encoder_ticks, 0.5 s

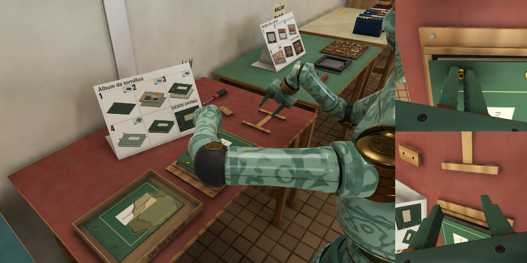R joints 41 21 -26 121 79 -140 -9, 524 -174 954, 51 8 -85, -84 -16 -52, 54. L joints 94 37 -100 89 115 -93 -22, 532 198 879, -1 0 -100, 98 -22 -1, 9. Torso joints 299. Base. Camera 61 764 1554, 55 -61 -57, -75 -66 -3
2519,2283,1755,3421,2943,455,1944,54,3120,2466,915,3062,3352,989,1800,9,299,0,0,2048

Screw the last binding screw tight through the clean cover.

2518,2283,1755,3420,2940,458,1941,54,3055,2473,1006,3064,3324,928,1089,0,299,0,0,2048
